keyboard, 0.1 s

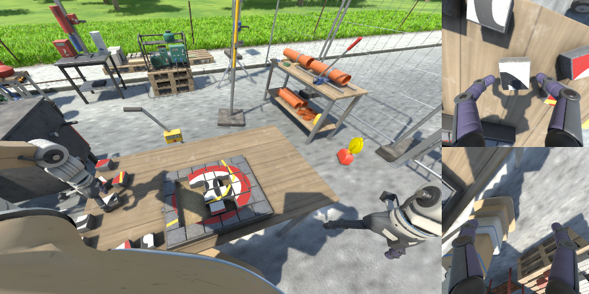R 381 477 92, 0 100 0, 88 0 -47, 126, tips 0 -74 146, 0 74 147. L -493 626 271, 0 100 0, -61 0 80, 72, tips 0 45 146, 0 -44 146. Base. Camera 1484, 0 73 68, 100 0 0

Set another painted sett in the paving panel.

L> f4 x12 thumb 0 -2 0
